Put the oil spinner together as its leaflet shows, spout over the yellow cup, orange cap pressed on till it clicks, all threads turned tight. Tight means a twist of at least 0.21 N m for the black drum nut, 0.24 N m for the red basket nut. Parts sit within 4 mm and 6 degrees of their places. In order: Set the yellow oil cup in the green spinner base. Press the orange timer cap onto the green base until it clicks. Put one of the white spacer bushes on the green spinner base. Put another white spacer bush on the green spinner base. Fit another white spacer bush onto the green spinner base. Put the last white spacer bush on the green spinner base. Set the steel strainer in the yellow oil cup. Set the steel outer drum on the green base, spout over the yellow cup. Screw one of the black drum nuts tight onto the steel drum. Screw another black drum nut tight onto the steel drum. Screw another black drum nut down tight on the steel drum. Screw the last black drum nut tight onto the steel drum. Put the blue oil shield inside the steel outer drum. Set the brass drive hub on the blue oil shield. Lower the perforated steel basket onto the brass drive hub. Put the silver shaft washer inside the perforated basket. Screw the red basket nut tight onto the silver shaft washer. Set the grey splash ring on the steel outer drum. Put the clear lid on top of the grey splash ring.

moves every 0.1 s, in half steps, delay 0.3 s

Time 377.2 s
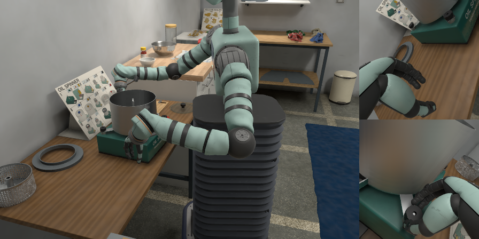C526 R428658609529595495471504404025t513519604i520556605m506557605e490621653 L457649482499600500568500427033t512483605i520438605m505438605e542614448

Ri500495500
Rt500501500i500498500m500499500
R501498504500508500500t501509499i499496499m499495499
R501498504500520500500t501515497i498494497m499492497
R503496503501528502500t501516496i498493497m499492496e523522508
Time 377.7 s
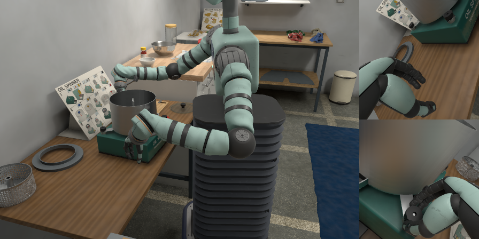C526 R428659608529595495471504404023t513517604i521551606m506554605e489621653 L457649481499600500568500427033t512483605i520438605m505438605e542614448

R501496504501532502500t502517496i498492497m500491496
R501498504500536500500t504519495i498491497m500489495
R501498504498536501500t505521494i498490496m499488494
R500498506498536501500t507522493m499487494
R500498506500536500500
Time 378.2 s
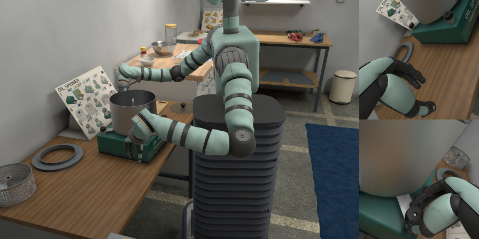C526 R429658608527596489451504413020t510520604i520550605m506554605e494625655 L457648482499600500568500427033t512483605i520438605m505438605e542614448

R500498504500538500500t510521494m499486494
R500498504500538500500
R503498503498536501500t513521494i497489496
R505498502498536501500
R505498502500536500500
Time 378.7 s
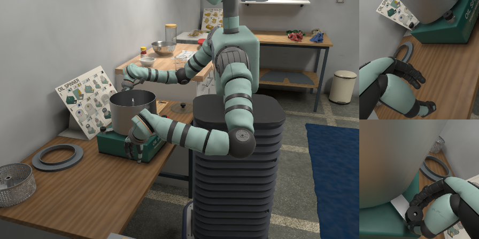C526 R428658609522596480424504435018t506521603i521550605m506554605e501630659 L457649482500600500568500427033t512483605i520438605m505438605e541614448

R505498502500534500500t516521494i498488495e522518489
R503498503500528500500
R502498506500520500500
R502498506500510500500i497491496m499485493
hold
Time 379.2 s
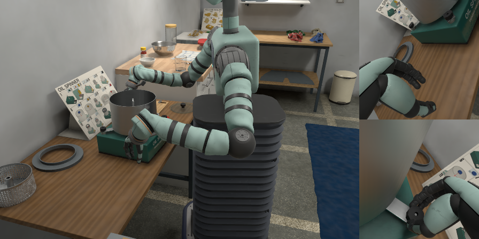C526 R428658608514595474408503462018t511521604i520549605m506554606e508635658 L457649481499600500568500427033t512483605i520438605m505438605e542614448

hold
R501498504500500500500
hold
R501498504
hold
R501498502500500500500
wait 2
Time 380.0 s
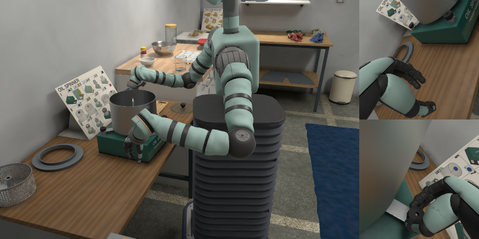C526 R428658608512595473406503467018t512521604i520549605m506554606e509636657 L457649481499600500568500427033t512483605i520438605m505438605e541614448

hold
R501498502500500500500
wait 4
Rt505512497i499496498m499491496
Rt501501500i500499500m500499500
Rt500499500i500501500m500501500
Rt501499500i500502500m500502500
Rt501499500i500502500m500502500
Rt501498500i500503500m500503500
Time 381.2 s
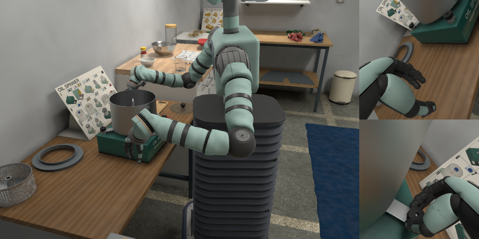C526 R428658608513595473406503466020t511519604i520549605m506555606e509636657 L457649481499600500568500427033t512483605i520438605m505438605e541614448

Rt501495500i500510500m500506500
Ri500511500
Rt500499500i500508500
R503496501t500502500
hold
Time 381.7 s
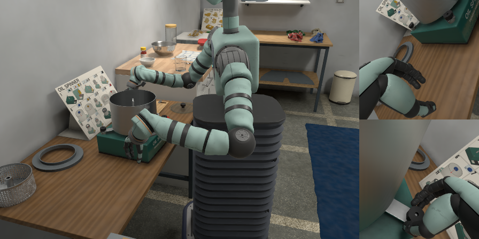C526 R428659608513595473406503467030t512515604i520557605m506560606e509636657 L457648482499600500568500427033t512483605i520438605m505438605e541614448

hold
R502498506502494499500
R503498507502486499500
R500496506500476500500
R500496504500468500500
R500498504500464500500
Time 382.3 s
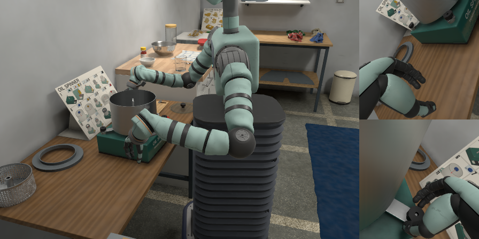C526 R428659609513596474406503465033t512516604i520562605m506562606e509635658 L457648482499600500568500427033t512483605i520438605m505438605e542614448

R500496504498464501500
R501496502500466500500
R502496499500466500500
R500496500500466500500
R501496502500464500500
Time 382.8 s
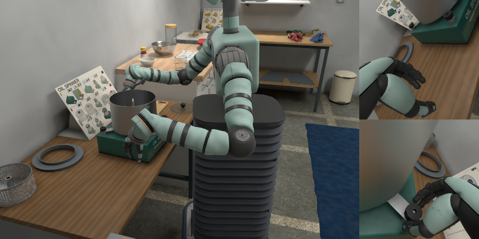C526 R428658610520596479421503439033t512516604i520562605m506562606e503631660 L457648482499600500568500427033t512483605i520438605m505438605e542614448

R502496499500464500500
R502498499500466500500
R502496499500466500500
R502496499500466500500
R502498499500466500500
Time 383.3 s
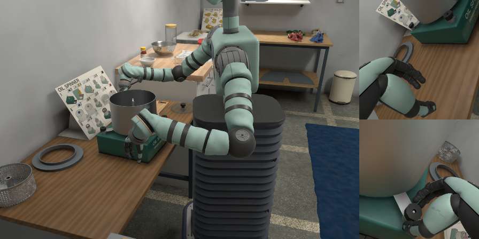C526 R428658610526596487446504416033t512517604i520562605m506562606e496625658 L457648482499600500568500427033t512483605i520438605m505438605e542614448

R502496499500468500500
R501496502500474500500
R501496502500482500500
R503496501500490500500
hold
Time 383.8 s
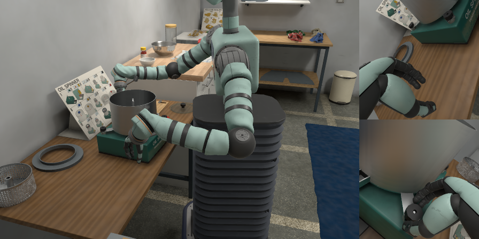C526 R428658609529596496476503403033t512517604i520562605m506562606e489620654 L457649482499600500568500427033t512483605i520438605m505438605e542614448

hold
R503498501t500502500i500499500m500496499
R504500499t500505500i500496500m500494499
hold
Rt500504500m500495500
Rt500499500i500497500m500496500
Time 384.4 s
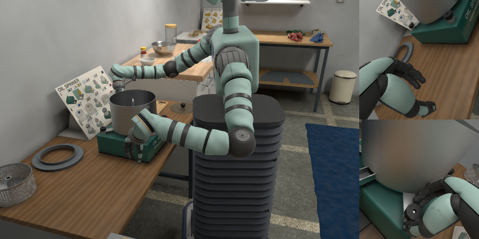C526 R428658609529596499485503401033t512517604i520562605m506562606e486618652 L457648482499600500568500427033t512483605i520438605m505438605e542614448

Rm500496500
Ri500497501m500501500
R501498504500502500500i500497501
R501498504500510500500i500496500
R503498503500518500500i500494500
R503496503500526500500t500505499i500497499m500497499
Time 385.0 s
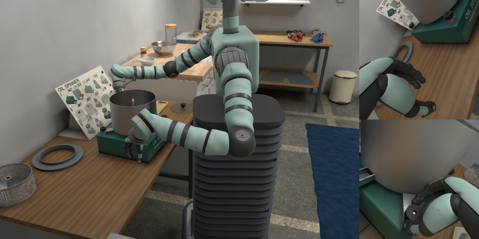C526 R428659609529596499485503401025t512519604i520556605m506555605e486618652 L457649481499600500568500427033t512483605i520438605m505438605e542614448

R501496504500532500500t501513497i499494498m499493498e525524514
R502498506500534500500t502521494i498490496m499490496
R502498506500536500500
R500496504500536500500t504521494i498489496m499489496
R500498504498536501500
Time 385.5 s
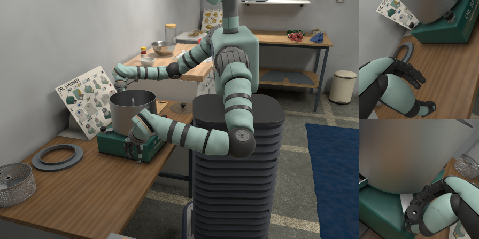C526 R428659609529595493466504406021t512521604i520553606m506556605e491622655 L457649481499600500568500427033t512483605i520438605m505438605e542614448

R500498504498536501500t507520494m500488495
R500498506500536500500
R500498506500536500500
R501498504501536502500
R503498503501536502500t510519494i497488496e527520498
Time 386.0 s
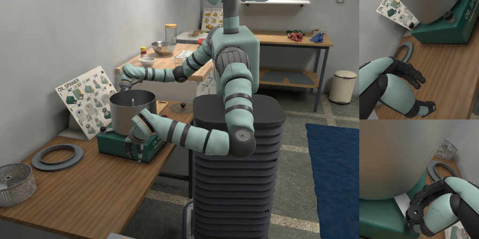C526 R429659609525595484436504423019t508523603i521553605m505556605e499627659 L457648482499600500568500427033t512483605i520438605m505438605e541614448

R505498502500534500500
R503498503498534501500t513519494
R503498503498534501500
R503498503500528500500t516519493i497488495
R503498503500520500500
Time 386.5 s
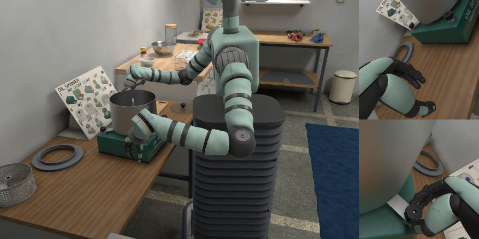C526 R428658609518596477415504448017t506524603i521553605m506555605e505632660 L457648482499600500568500427033t512483605i520438605m505438605e541614448

R503498503500512500500t518519494i496487495m498488495
hold
hold
Rt512515496i497490496m499490496
Rt505505499i499496499m500497499
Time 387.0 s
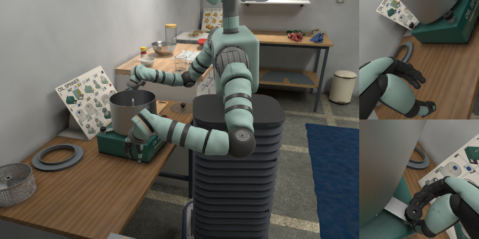C526 R428658610513596474406504467017t505525602i522553605m506556605e509635660 L457649481500600500568500427033t512483605i520438605m505438605e541614448

Rt500499500i501500500m501501500
Rt501498500i500501500m501501500
Rt501498501i500502500m500501500
Rt501497501i499502500m500502500
Rt502494501i499506500m500505500
Rt505494501i499507499m500505500
Rt506496501i499506499m499502500
